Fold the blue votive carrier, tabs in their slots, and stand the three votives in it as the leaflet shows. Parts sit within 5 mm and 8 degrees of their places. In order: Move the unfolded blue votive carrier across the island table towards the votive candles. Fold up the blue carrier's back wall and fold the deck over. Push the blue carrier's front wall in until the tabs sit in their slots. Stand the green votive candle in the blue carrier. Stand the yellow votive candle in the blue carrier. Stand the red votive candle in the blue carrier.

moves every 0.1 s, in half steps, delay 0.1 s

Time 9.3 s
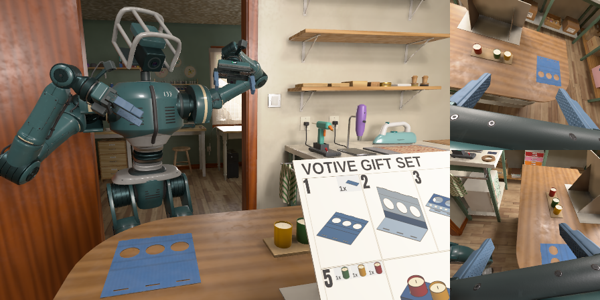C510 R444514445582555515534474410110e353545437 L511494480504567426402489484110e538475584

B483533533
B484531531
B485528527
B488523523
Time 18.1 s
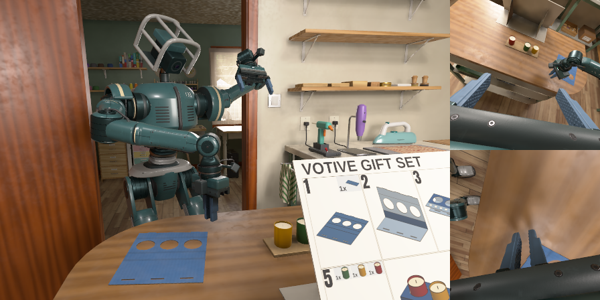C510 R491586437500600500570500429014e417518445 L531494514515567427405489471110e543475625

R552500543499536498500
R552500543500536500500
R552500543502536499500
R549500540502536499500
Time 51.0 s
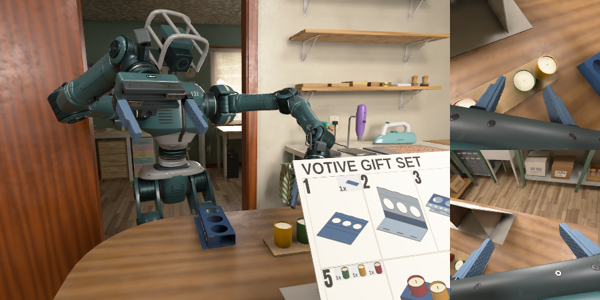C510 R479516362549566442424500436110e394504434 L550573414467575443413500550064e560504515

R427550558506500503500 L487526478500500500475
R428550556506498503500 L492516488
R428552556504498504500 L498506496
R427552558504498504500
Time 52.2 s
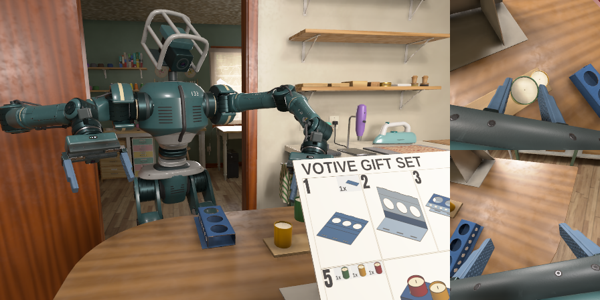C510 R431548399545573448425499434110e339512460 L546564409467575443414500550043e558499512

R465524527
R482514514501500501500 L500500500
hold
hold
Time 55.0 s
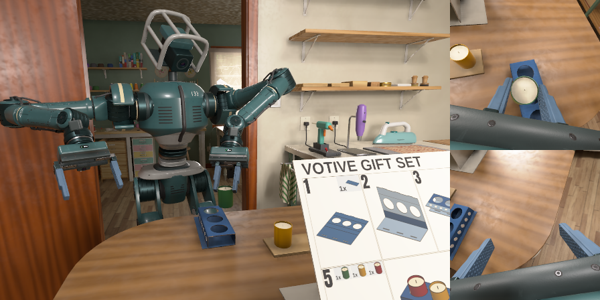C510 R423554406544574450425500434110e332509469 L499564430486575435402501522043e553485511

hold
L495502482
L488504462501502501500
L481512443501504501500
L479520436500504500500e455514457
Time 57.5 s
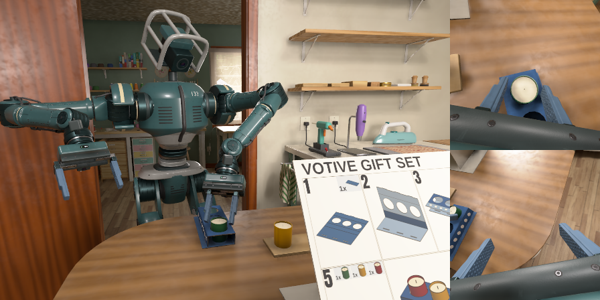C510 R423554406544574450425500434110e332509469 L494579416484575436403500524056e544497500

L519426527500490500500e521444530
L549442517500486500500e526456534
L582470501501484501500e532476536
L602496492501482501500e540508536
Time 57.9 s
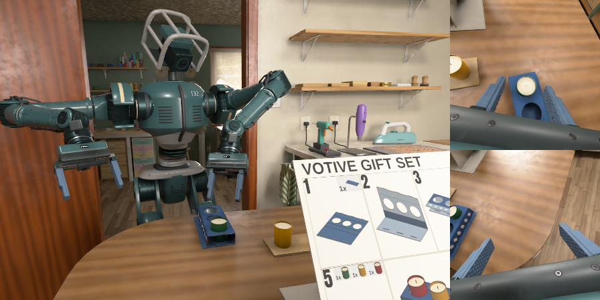C510 R423554406545574450425500434110e332508469 L500566420488575435402500518064e549487506

L607506486500482500500e537520531
L604512486500484500500e530522524
L597510485500486500500e528530523
L574508489500488500500e522530517
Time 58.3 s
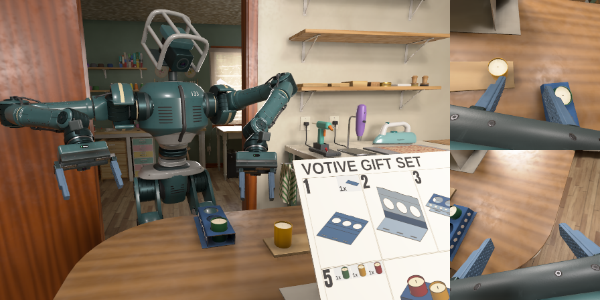C510 R423554406544574450425500434110e332508469 L522566417496575434400499505064e556489513

L552506493500492500500e512514511
L528502496
hold
hold
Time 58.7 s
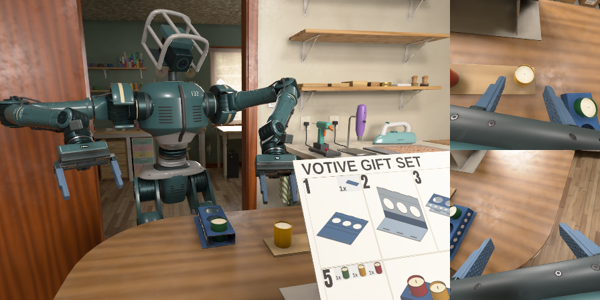C510 R423554406544574450425500434110e332508469 L534567416500575434400499499064e559493515

hold
L499514486500498497500
L497530470
L496542462
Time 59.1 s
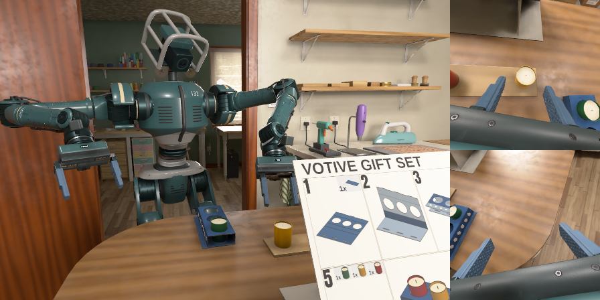C510 R423554406544574450425500434110e332508469 L534569414501575434400500499064e559494514

L501544460
L501538466
L500528473
L501516487
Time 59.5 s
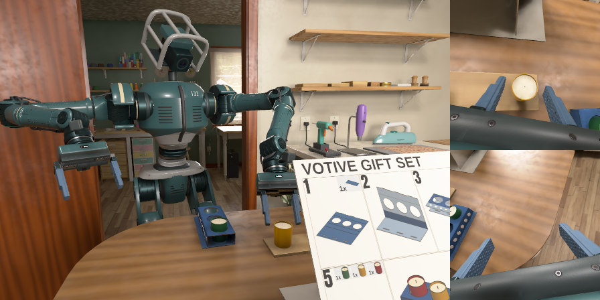C510 R423554406544574450425500434110e332508469 L534578406501575434400500499064e553502507

hold
hold
L501500499500500500476
hold
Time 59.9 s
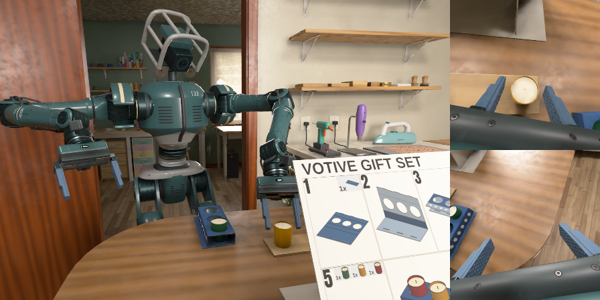C510 R423554406544574450425500434110e332508469 L534579405501575434400500498064e552503506

hold
L499500501
hold
hold
hold
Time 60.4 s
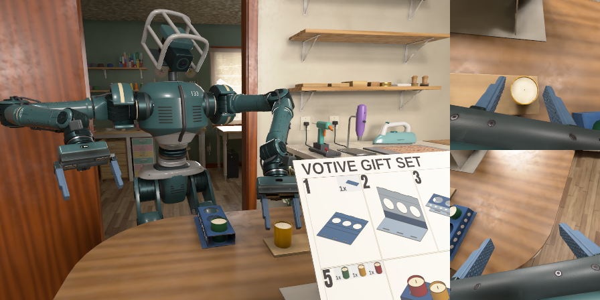C510 R423554406544574450425500434110e332508469 L534579405501575434400500499060e552504505

hold
hold
L500500500500500500495
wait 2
L500496500
L500480500
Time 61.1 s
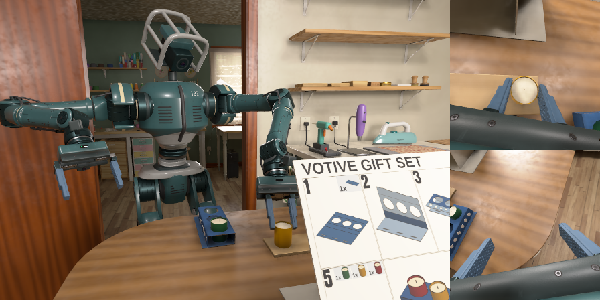C510 R423554406544574450425500434110e332508469 L534579405501575434400500499043e552504505

L500460500
L495438503e505456510
L488424505
L486432506
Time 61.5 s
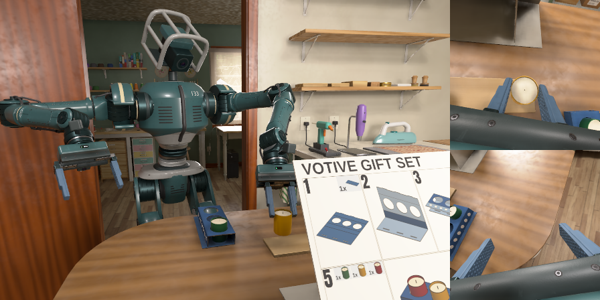C510 R423554406544574450425500434110e332508469 L533569405501575434400500498043e553498507

L488454508
L493476505
L497492500
hold
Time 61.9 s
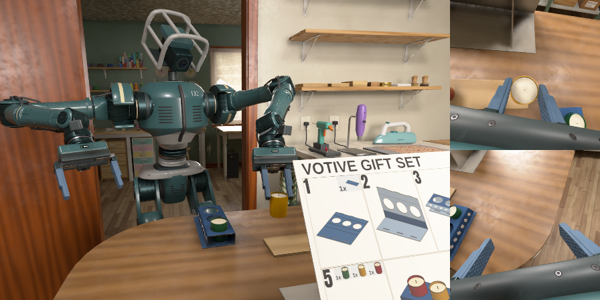C510 R423554406544574450425500434110e332508469 L531561406501575434400500498043e553492509

hold
L488502513500504500500
L472502531500506500500
L456504549500510500500
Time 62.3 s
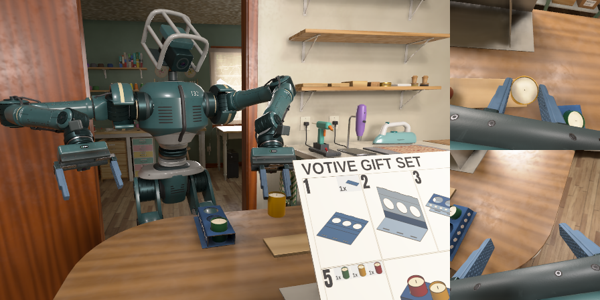C510 R423554406544574450425500434110e332508469 L530561407500575434400500500043e554492509

L443506564500514500500
L435506573500516500500e520486529
L431506578500516500500e517488526
L431508578500516500500e517498523
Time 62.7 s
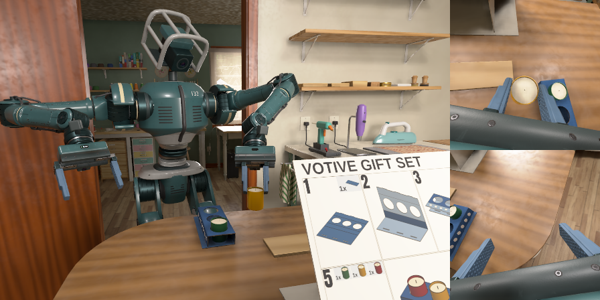C510 R423554406544574450425500434110e332508469 L517562422494575434401501510043e558489515

L431508578501518501500e517506520
L432508576501518501500e514510515
L439508569500514500500e510510509
L451506555500512500500e506508505
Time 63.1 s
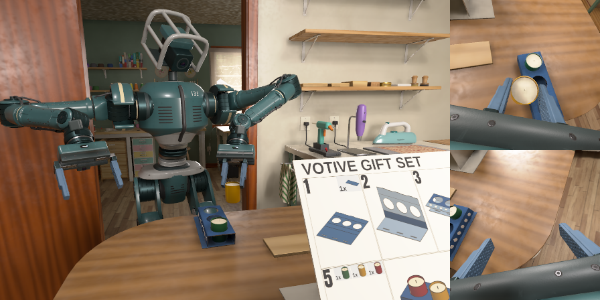C510 R423554406544574450425500434110e332508469 L504563437486575435402500522043e562489519

L467504537500508500500e504506504
L483502519501504501500
L495502506
hold
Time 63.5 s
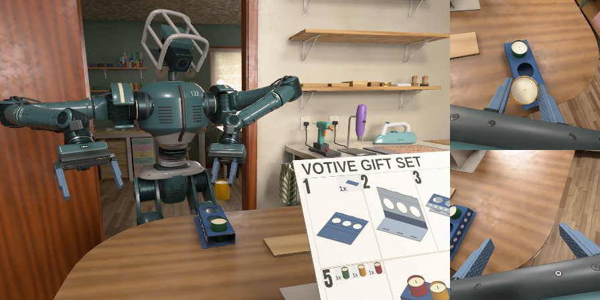C510 R423554406544574450425500434110e332508469 L496564446482575436404500527043e563491520

L500500500
L498500496
L492500482
L487504464
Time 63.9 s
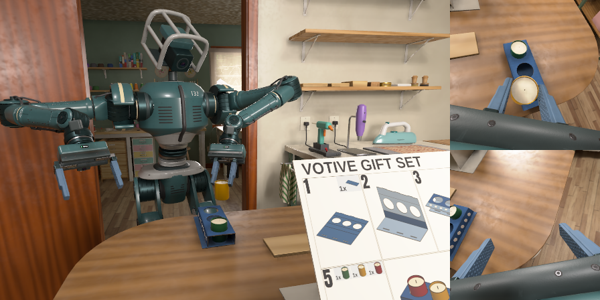C510 R423554406544574450425500434110e332508469 L496564446482575437404500528043e562491520

L480510442500498500500e463502454
L475514429e453504445
L481526446
L491538471
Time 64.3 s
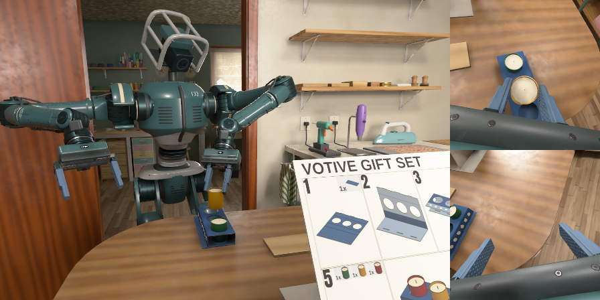C510 R423554406544574450425500434110e332509469 L491567433482575437404500527043e555492511

L498540490
L500530497
L500516500
hold
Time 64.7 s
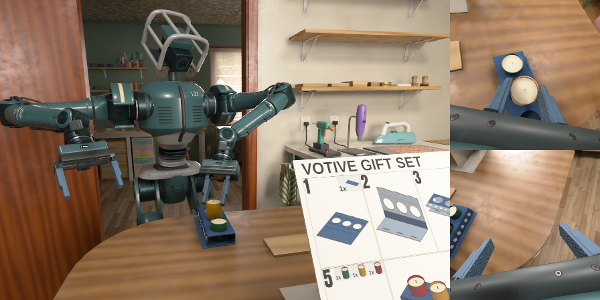C510 R423554406544574450425500434110e332509469 L490573430482575436404500527043e553498507

hold
L500496503
L502480507e499474504
L505460518
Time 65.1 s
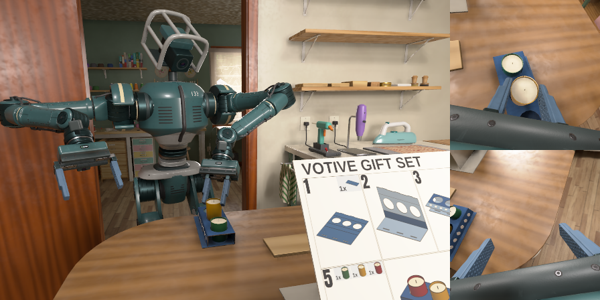C510 R423555406544574450425500434110e332509469 L490573431482575436404500527043e553498507

L511454536
L514468556
L518486564
L514496556
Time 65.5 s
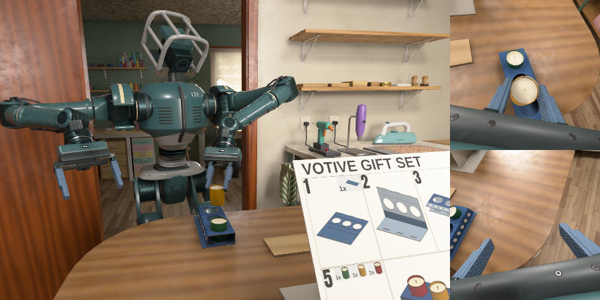C510 R423554406544574450425500434110e332509469 L493565440482575436404500527043e557492513

L511498539e518498524
L504500520e505494510
L502500504
hold
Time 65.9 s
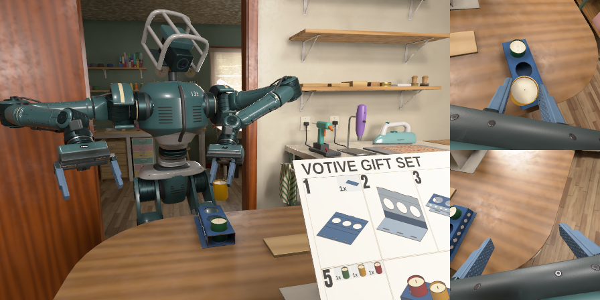C510 R423555406544574450425500434110e332509469 L495565447482575436404500527043e562491519

hold
L495500482
L489504461
L482510436500502500500
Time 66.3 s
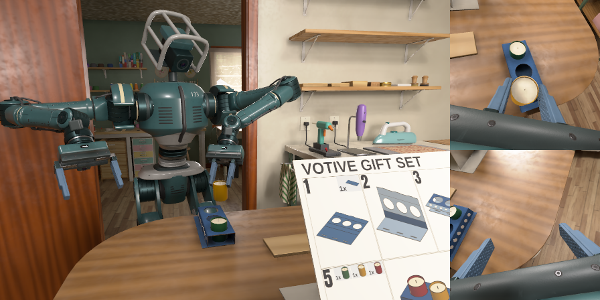C510 R423554406544574450425500434110e332509469 L494565444482575436404500527043e561491518

L480516426e456504447
L484528443499502499500e464512457
L493538469e484532475
L499538489e497536489
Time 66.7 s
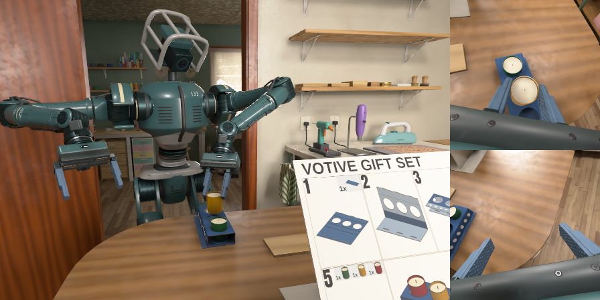C510 R423554406544574450425500434110e332509469 L490570431482575437404501528043e553493509

L503530497e495522493
L500518500e497510497
L500504500e499502499
hold
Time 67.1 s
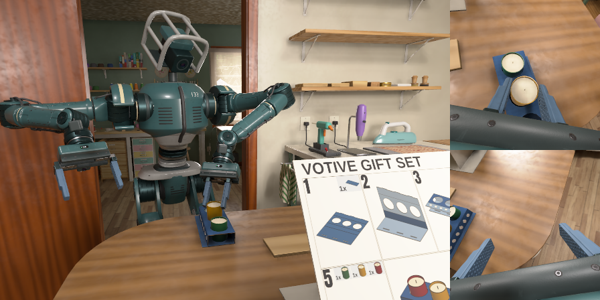C510 R423555406544574450425500434110e332509469 L490575430482575436404500528043e553498507

hold
L500512500
L500524500
L499530501
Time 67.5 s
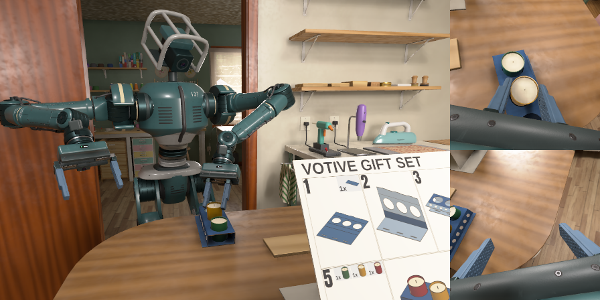C510 R423554406544574450425500434110e332509469 L491577430482575436404501528043e553499507

L500526500
L500514500
L500506500501500499514
L501506501503500500513
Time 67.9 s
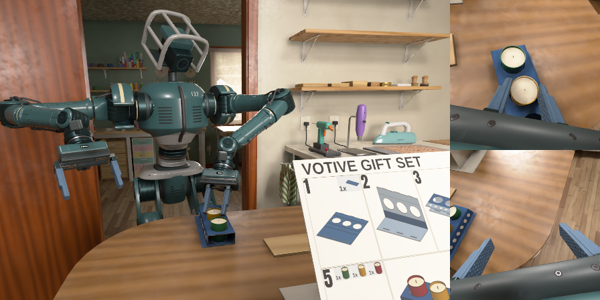C510 R423554406544574450425500434110e332509469 L490580430481574436404501528043e553503507

hold
hold
L499496501
L500482506
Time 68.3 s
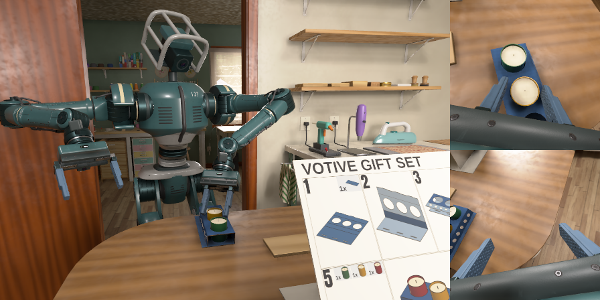C510 R423554406544574450425500434110e332509469 L491581430482575437404500528056e553503506

L503464511500498500508
L507440519500496500500e515458519
L514428526500490500500e517444526
L545440519500484500500e522452536
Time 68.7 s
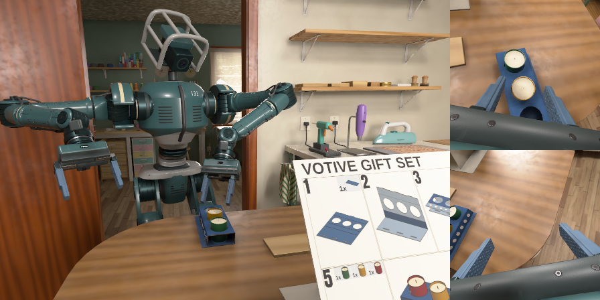C510 R423554406544574450425500434110e332508469 L492571434483575436403500526064e555498509

L577462507500480500500e532474545
L596484495500480500500e534486546
L601498489500482500500e528498538
L604504486500482500500e526502537
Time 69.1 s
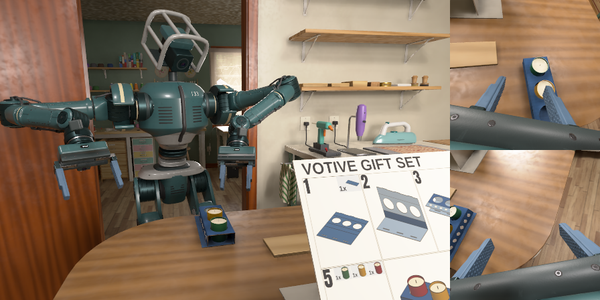C510 R423554406544574450425500434110e332509469 L506564435491575434401500514064e561491518

L604504486500482500500e522502533
L606506487500482500500e517502529
L604504486500482500500e516502527
L603504487500482500500e513502522
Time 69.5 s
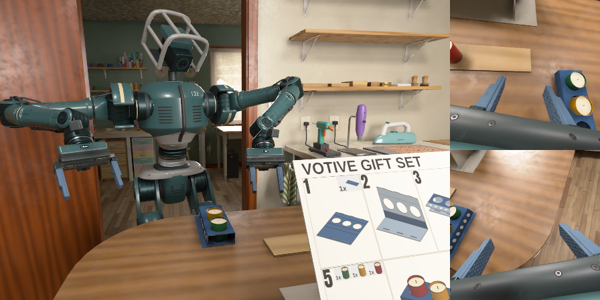C510 R423554406544574450425500434110e332509469 L529565432500575434400500500064e566491525

L603502487499482499500e512512519
L604502489499482499500e514520520
L604506489500480500500
L599504489500482500500
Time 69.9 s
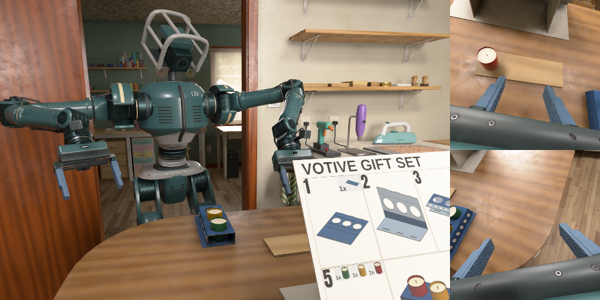C510 R423554406544574450425500434110e332509469 L554566428511575434401500485064e569494530

L590502489500484500500
L572502492500486500500
L549502493499490499500
L525500496
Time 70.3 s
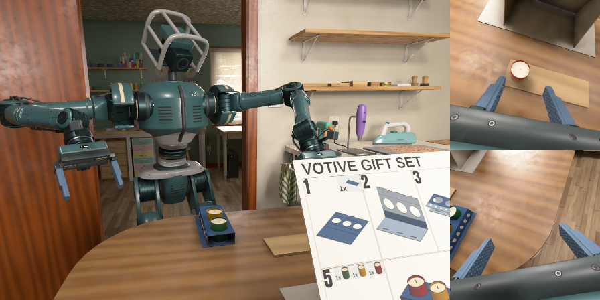C510 R423554406544574450425500434110e332509469 L572567426518575436404500473064e569496531

hold
hold
hold
L502510491
L505520480
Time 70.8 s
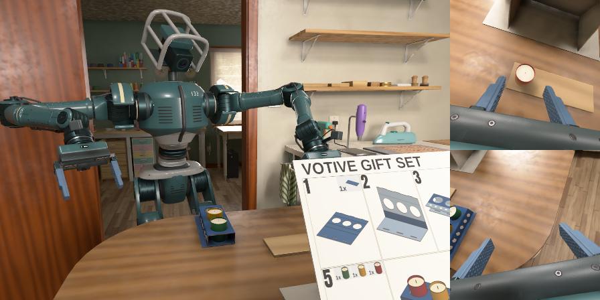C510 R423554406544574450425500434110e332509469 L574567426519574436404501473064e569497530

L508532470
L512538463500500503500
L509536465
L508530473
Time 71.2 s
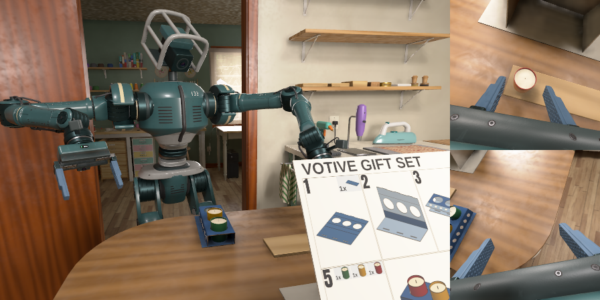C510 R423554406544574450425500434110e332509469 L575572421518575436404500473064e566502524

L506524478
L505520483
L504512490
hold
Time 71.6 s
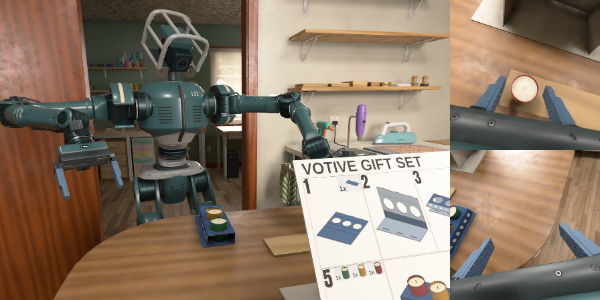C510 R423554406544574450425500434110e332509469 L577579415518575436404499473064e563507518

hold
L500500500499500499476
hold
hold
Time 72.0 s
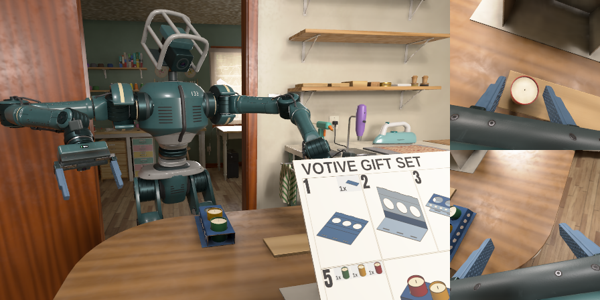C510 R423554406544574450425500434110e332509469 L577580414518575436404500473062e563507518

hold
hold
L500500500500500500495
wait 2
L500496500
Re501500499 L500480500e500482500
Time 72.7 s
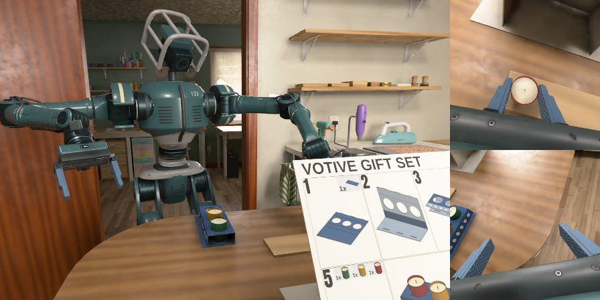C510 R423554406544574450425500434110e332509469 L577580414518574436404500473043e563507518

L500460500
L493438502
L489424503
L486432504
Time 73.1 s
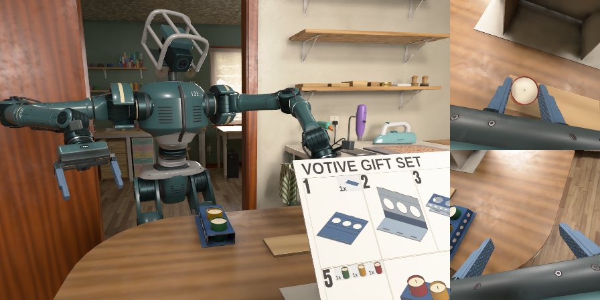C510 R423554406544574450425500434110e332509469 L576570414518574435404500473043e564502519

L488452505
L493476502501500501500
hold
hold
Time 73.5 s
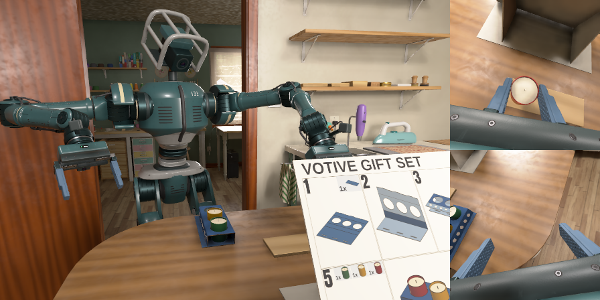C510 R423554406544574450425500434110e332509469 L574561415518575436404500473043e565496522

hold
L481500510499504499500
L460502521500510500500
L440502535500514500500
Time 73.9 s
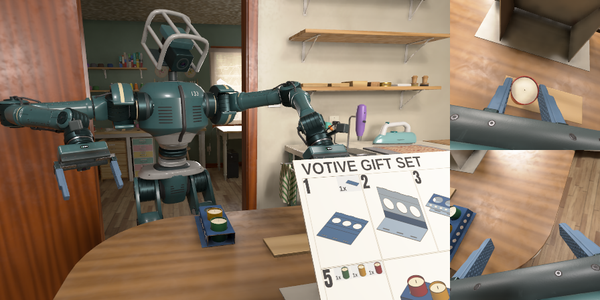C510 R423554406544574450425500434110e332509469 L571561416517574435403500475043e565496523

L422506545500518500500
L411506549500522500500e513482533
L405506552501524499500e510482528
L404504554501524499500
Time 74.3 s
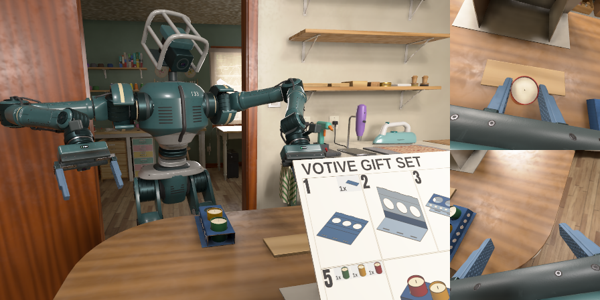C510 R423554406544574450425500434110e332509469 L557562425509574434401500487043e568493529

L404506554500522500500
L404506554501522501500
L405506552501524501500e505500512
L404506554500524500500e503500508
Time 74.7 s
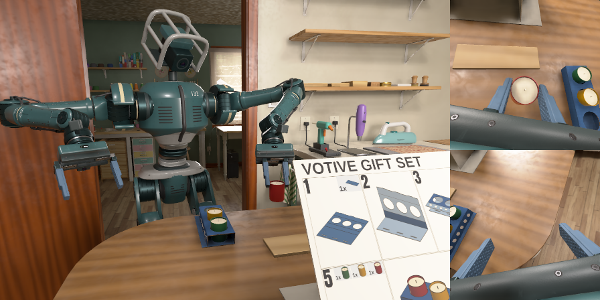C510 R423554406544574450425500434110e332508469 L533563438496575434400500506043e570492535

L404506554500524500500e500504500
L404506554500522500500e500508494
L405506552500522500500e496508486
L408506552500522500500
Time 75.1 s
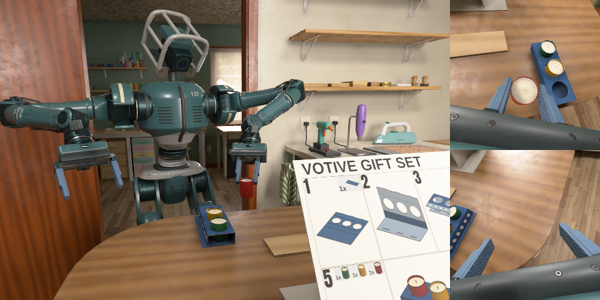C510 R423554406544574450425500434110e332509469 L512564450485574435403501523043e571493535

L413506549501522501500
L431504538501518501500
L452502527500512500500e492502482
L474500514
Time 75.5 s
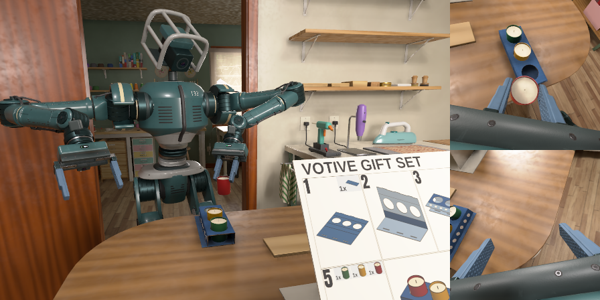C510 R423554406544574450425500434110e332508469 L496565460475575438407500537043e569496531

L493500505
hold
hold
L492502482
L484504461500502500500
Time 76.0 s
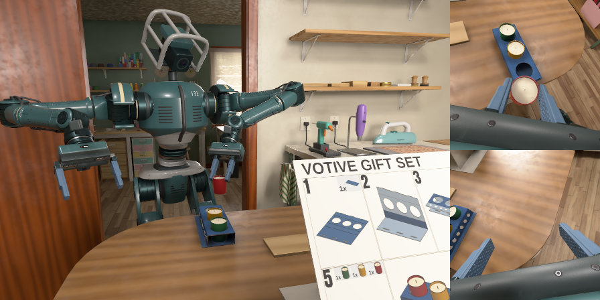C510 R423554406544574450425500434110e332508469 L494565461475574438408500538043e569496529

L475510440
L472516432501502501500e460502440
L477528447
L488538471
